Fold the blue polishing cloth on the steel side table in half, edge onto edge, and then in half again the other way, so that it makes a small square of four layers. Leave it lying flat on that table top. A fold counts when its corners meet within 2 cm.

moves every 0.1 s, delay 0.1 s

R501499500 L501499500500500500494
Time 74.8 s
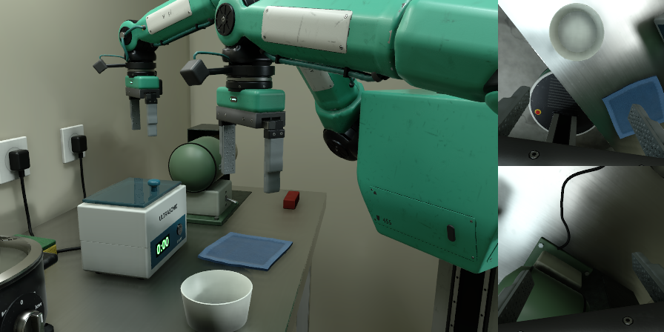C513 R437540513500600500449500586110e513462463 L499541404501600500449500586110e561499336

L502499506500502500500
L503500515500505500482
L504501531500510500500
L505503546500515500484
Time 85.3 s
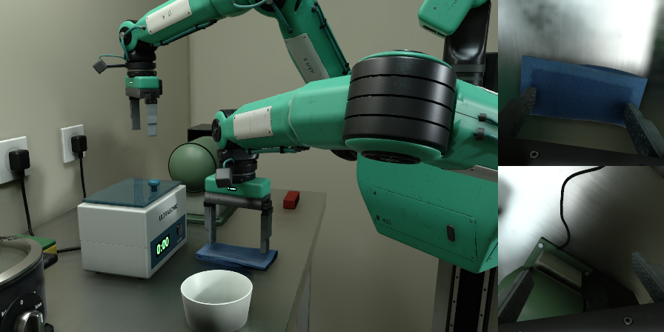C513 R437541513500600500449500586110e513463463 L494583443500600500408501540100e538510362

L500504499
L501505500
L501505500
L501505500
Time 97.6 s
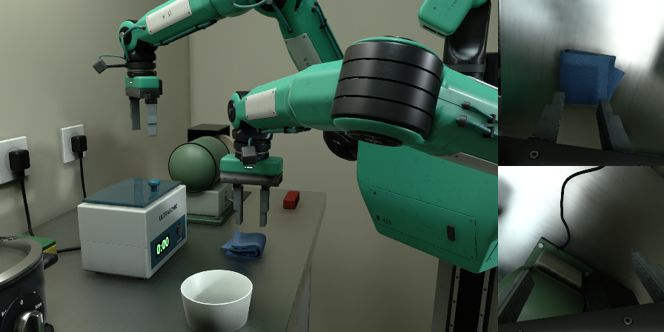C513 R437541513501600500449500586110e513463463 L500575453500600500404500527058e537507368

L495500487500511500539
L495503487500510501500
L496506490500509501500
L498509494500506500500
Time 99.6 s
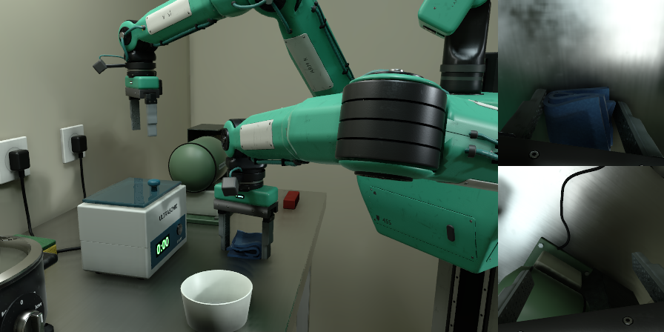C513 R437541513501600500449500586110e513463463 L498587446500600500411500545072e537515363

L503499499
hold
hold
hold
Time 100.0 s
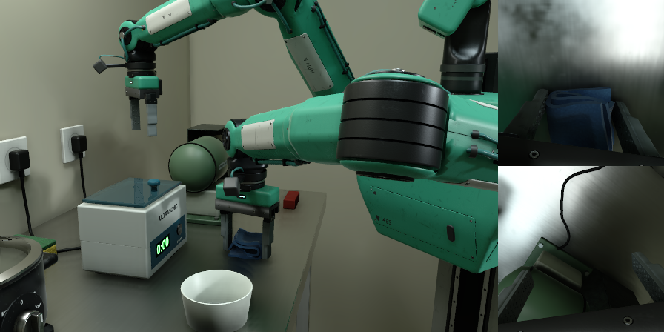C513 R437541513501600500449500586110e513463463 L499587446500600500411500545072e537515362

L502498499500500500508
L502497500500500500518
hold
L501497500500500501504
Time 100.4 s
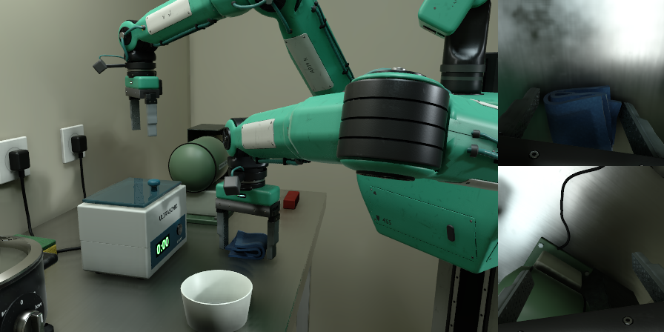C513 R437541513501600500449500586110e513463463 L499587446500600500411500545090e537514362

L501495499
L501491499
L502486500
L502481500
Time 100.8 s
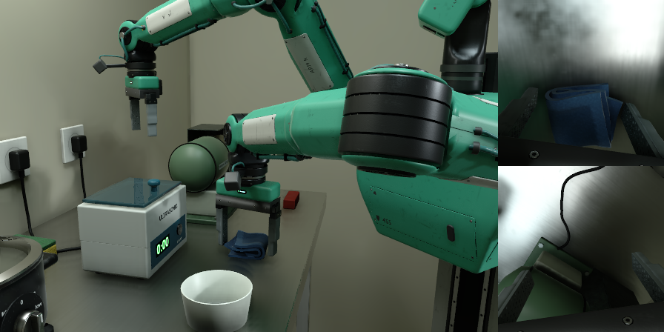C513 R437541513501600500449500586110e513463463 L499583446499600500411500545094e537513362

L501480500
L501482500
L501489499
hold
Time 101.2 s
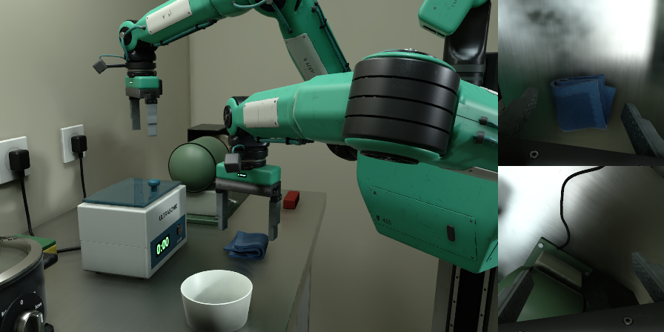C513 R437541513500600500449500586110e513463463 L499577446499600500411500545094e538510362

L502498500
hold
hold
hold
L499499502500494500460
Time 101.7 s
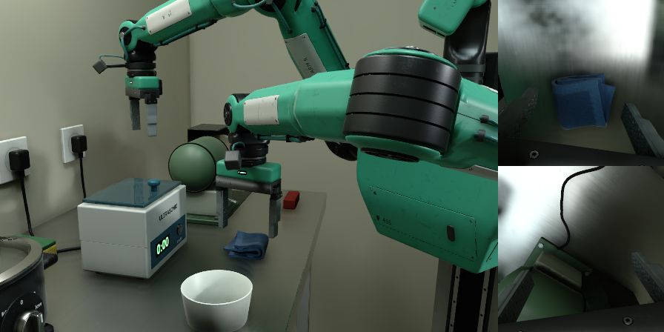C513 R437541513500600500449500586110e513463463 L499576446500600500411500545094e539509362

L497499505500487499460
L496499507500482499460
L495500508500480500500
L495502507500480501500e498495509
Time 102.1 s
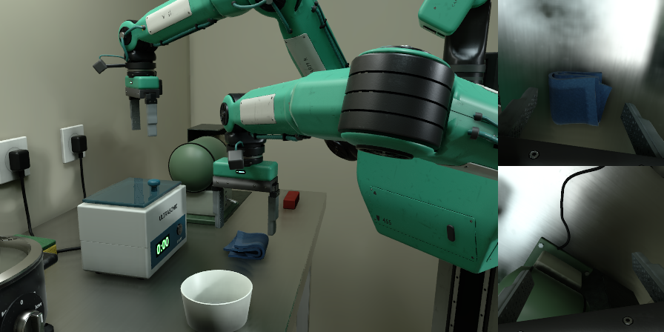C513 R437541513500600500449500586110e513463463 L498576448501600500405501531094e538509365

L496504507500483501500
L498505504500489500469
L499507502500494500500
L500510500
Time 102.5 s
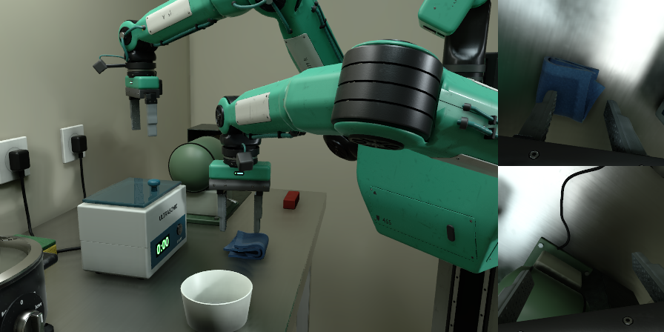C513 R437541513500600500449500586110e513463463 L496578451500600500400500507054e536507368

L501510500
L502510500
L502509500
L502506500
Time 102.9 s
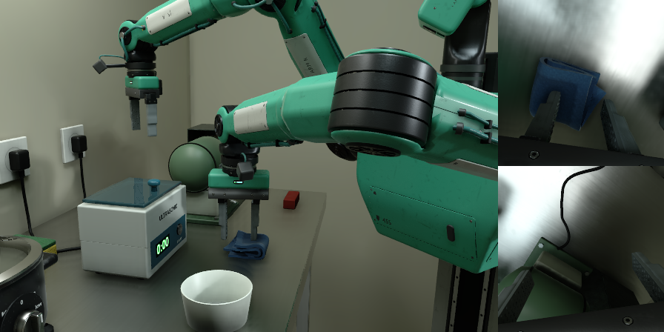C513 R437541513500600500449500586110e513463463 L495583451500600500400500505046e535510369

L502503500500500500490
L504500499
L506499499500500500479
L507499499
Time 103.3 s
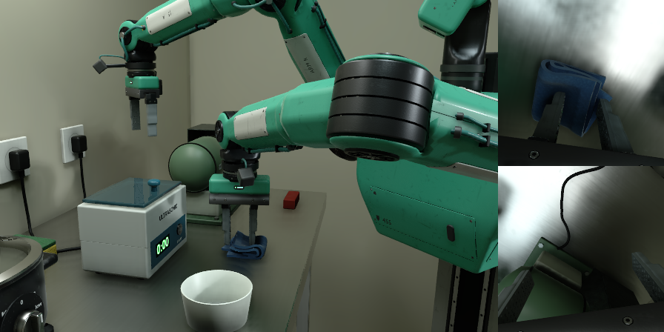C513 R437541513500600500449500586110e513463463 L496584451501600500400501505026e536510368

L508500499500500500490
L508500499500500500490
L508499499500500500493
L507499500501500500493
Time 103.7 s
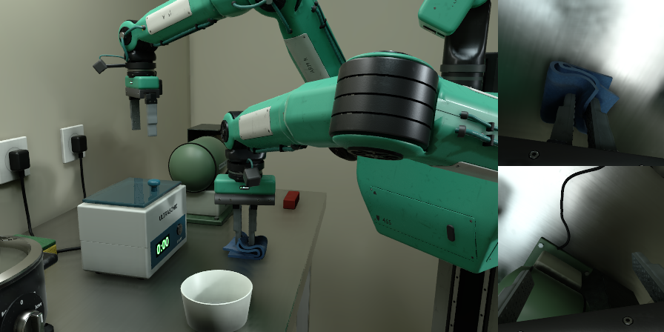C513 R437541513500600500449500586110e513463463 L498584451501600500400501505014e536510368

L505500500
L504500499500500500500
hold
L503499500
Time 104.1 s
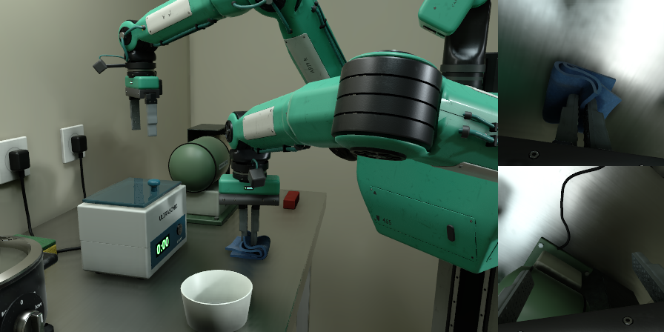C513 R437541513501600500449500586110e513463463 L500584451501600500400501505007e536510367

L504498500
L505493499
L505486499
L505479500
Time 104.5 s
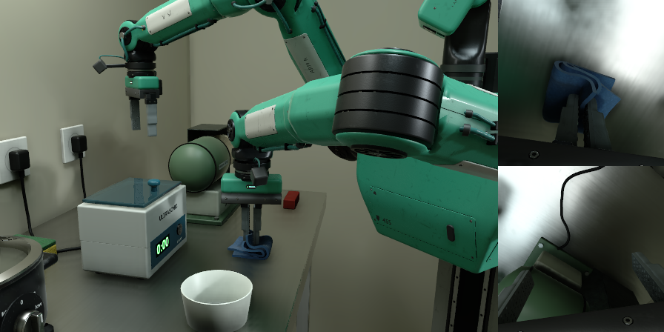C513 R437541513501600500449500586110e513463463 L501583451501600500400501505007e537509366

L505477500
L504484499
L503493500
hold
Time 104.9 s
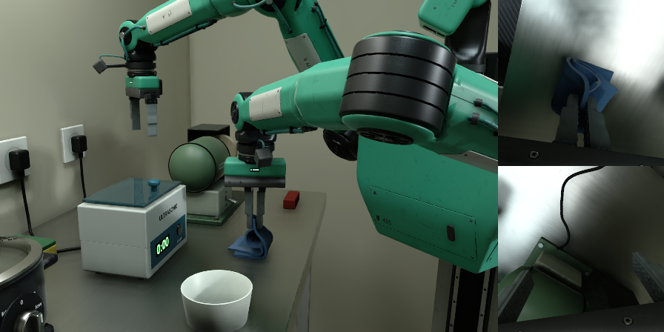C513 R437540513500600500449500586110e513463463 L503575451500600500400500505007e538505366

hold
L502490499500500501500
L502479499
L501470499
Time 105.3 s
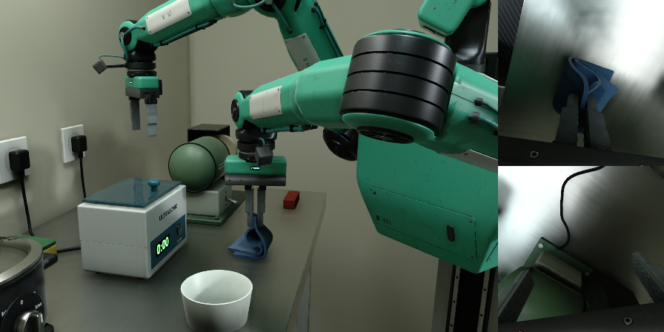C513 R437541513501600500449500586110e513463463 L503573450500600500400500505007e539503365

L500466500
L498465500
L497468500
L499480500
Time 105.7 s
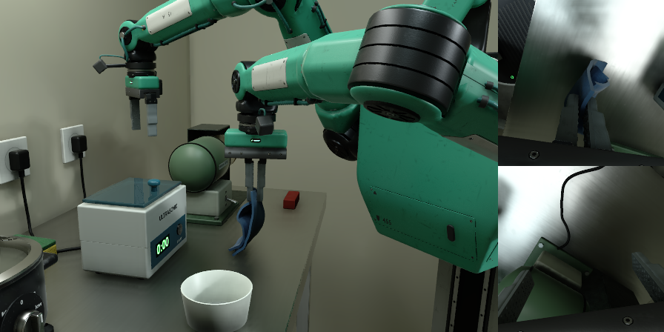C513 R437540513500600500449500586110e513463463 L502561451500600500400500505007e541498366

Le502495501
hold
L501499499
hold
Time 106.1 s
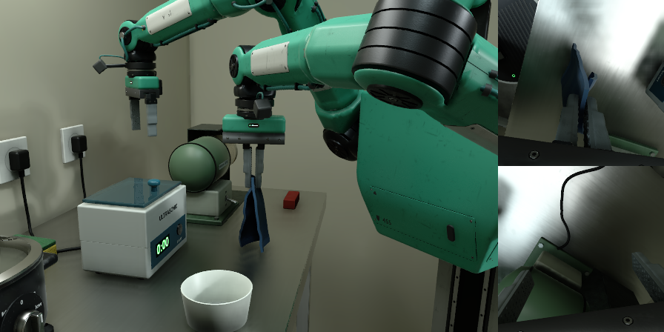C513 R437541513501600500449500586110e513463463 L502556451500600500400500505007e542496367

hold
hold
hold
hold
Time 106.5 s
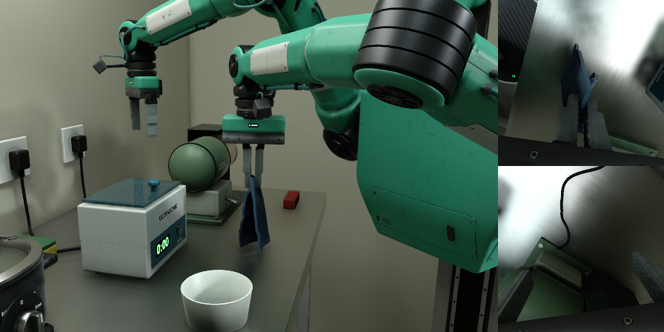C513 R437541513501600500449500586110e513463463 L501556450500600500400500505007e542496367

hold
hold
hold
hold
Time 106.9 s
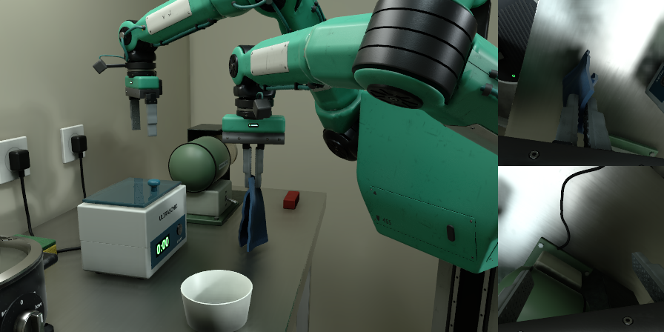C513 R437541513500600500449500586110e513463463 L501556450500600500400500505007e542496367

hold
hold
hold
hold
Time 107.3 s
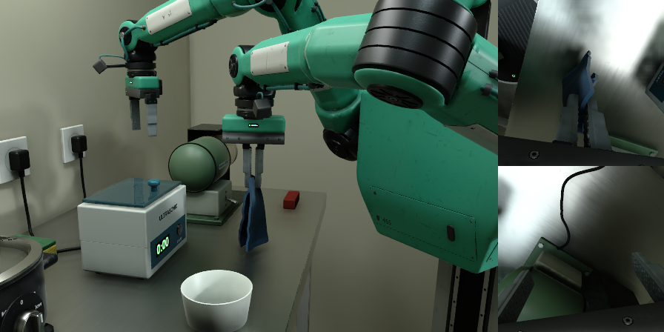C513 R437541513500600500449500586110e513463463 L501556450500600500400500505007e542496367

hold
hold
hold
hold
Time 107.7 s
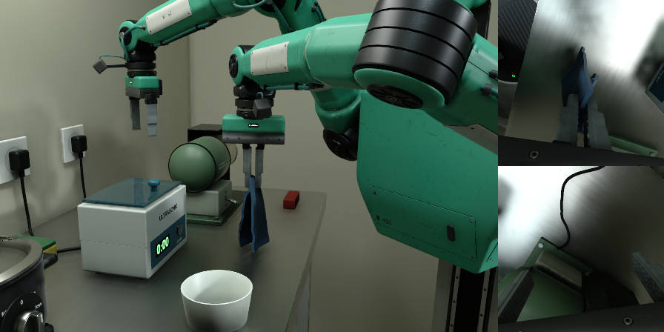C513 R437541513500600500449500586110e513463463 L501556450500600500400500505007e542496367

hold
hold
hold
hold
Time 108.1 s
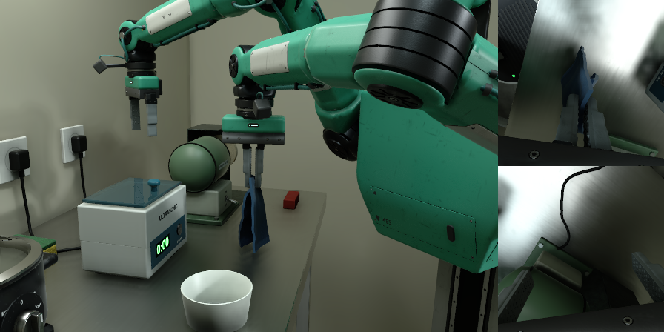C513 R437541513500600500449500586110e513463463 L501556450500600500400500505007e542496367

hold
hold
hold
hold
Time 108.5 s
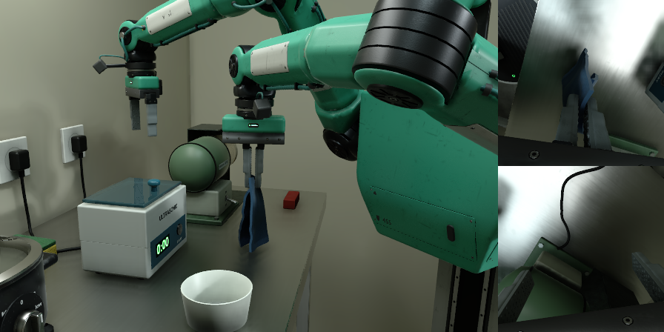C513 R437541513501600500449500586110e513463463 L501556450500600500400500505007e542496367

hold
L504499498500503500500
L507498496500506500500
L511497493500511500500
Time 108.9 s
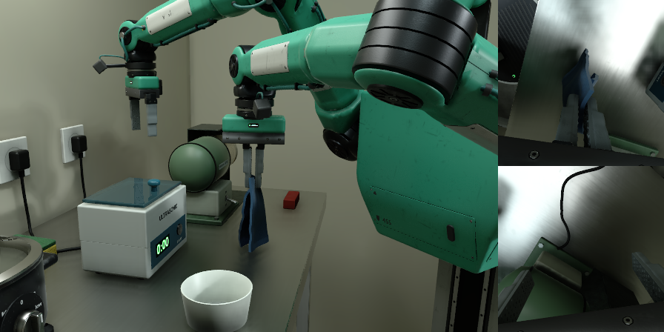C513 R437541513501600500449500586110e513463463 L502556450500600500400500507007e542496366

L515497490500516500500
L518496487500520500500
L519497486500521500500
L520498486500522500500
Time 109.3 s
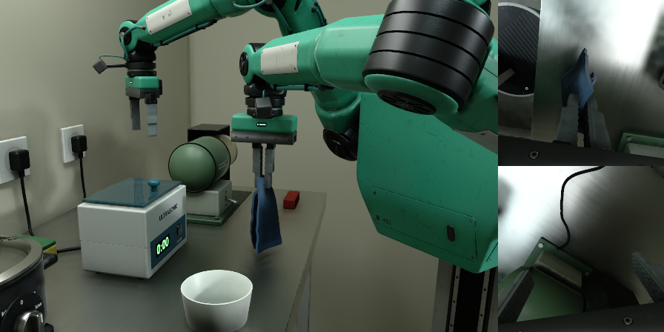C513 R437541513501600500449500586110e513463463 L507555446500600500404500528006e544497361

L519499487500521500500
L516499488500518500500
L513499491500514500500
L510499494500510500500
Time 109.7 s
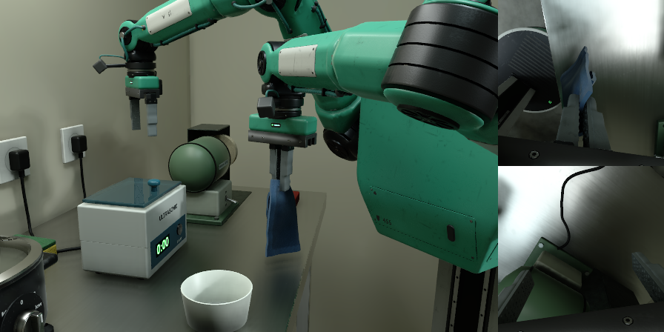C513 R437540513501600500449500586110e513463463 L514554441500600500416500555006e547500354

L506500497499506499500
L500503501498503498500
L494507506497500496500
L490510510496500495500
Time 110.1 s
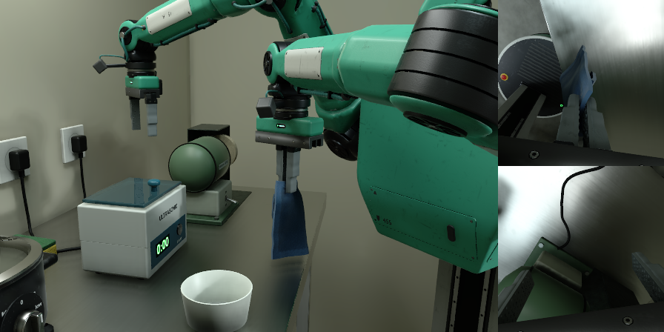C513 R437540513500600500449500586110e513463463 L516555440501600499422501563006e547501353

L487512512496500495500
L485514513496500495500
L484515513496500496500
L484516514497500497500e487507525
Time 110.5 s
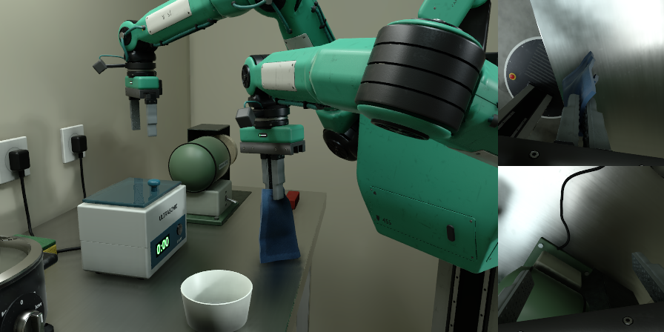C513 R437541513500600500449500586110e513463463 L510560444509599494423511563006e541503362

L485518513498500498500
L486520512
L487521511
L488521511
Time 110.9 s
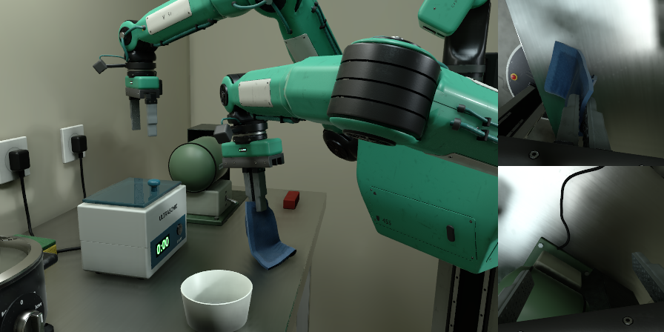C513 R437541513500600500449500586110e513463463 L503569451513599490423516562006e535509372

L488521511
L489520510
L491519508
L493516506
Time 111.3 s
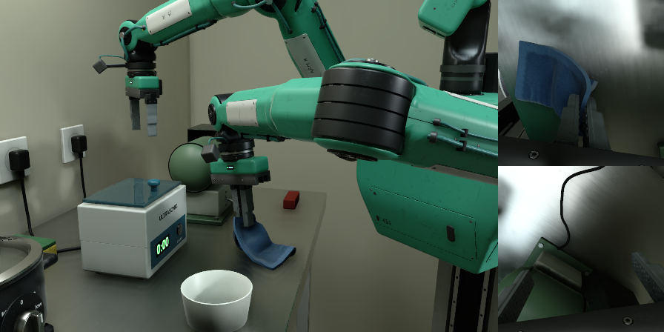C513 R437541513500600500449500586110e513463463 L498577455513599490423516562006e532513377

L495513505
L496509504
L497506503500500500518
L497502503
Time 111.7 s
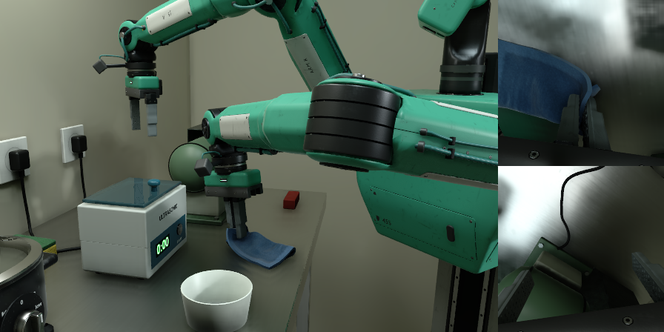C513 R437541513500600500449500586110e513463463 L495584457512599490423516562006e530517381

L496500504500500501532
L495499505501500502500
L495497505502500503504
L497493503503500503500
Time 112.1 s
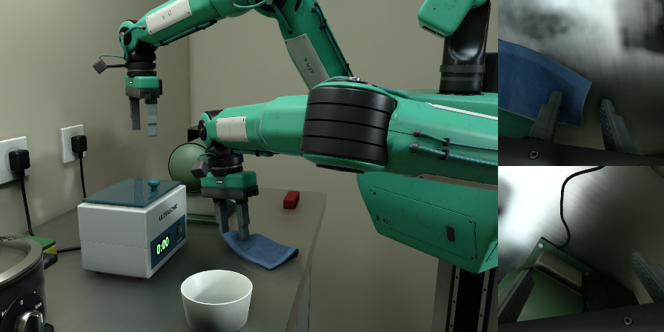C513 R437541513500600500449500586110e513463463 L492584459511599491423514562046e530517382

L501488500503500504500
L507484495503500505500
L513483490504500505500
L520488485505500505500
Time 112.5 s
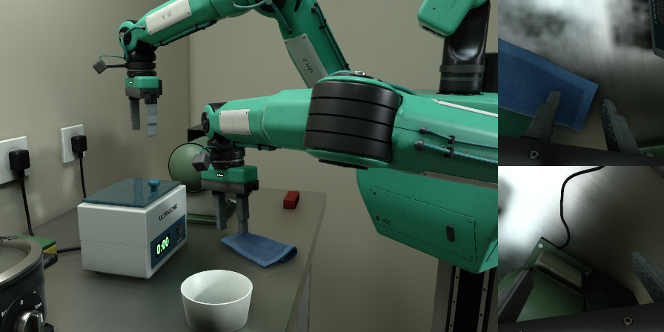C513 R437541513501600500449500586110e513463463 L493579459505600495423507563046e532514376

L523495481504500504500
L522504482502500503500
L518509486
L512507493
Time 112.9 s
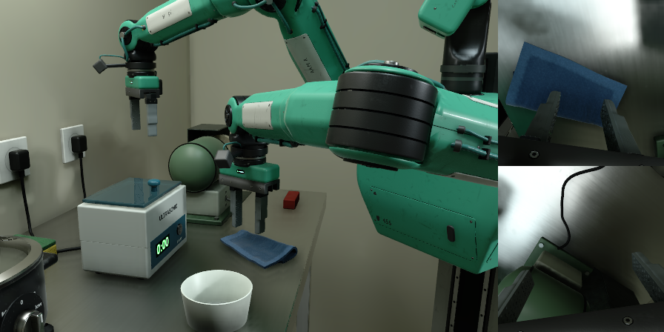C513 R437540512500600500449500586110e513463463 L500578452499600500422500563046e536513366

hold
hold
hold
L501498499500506500500
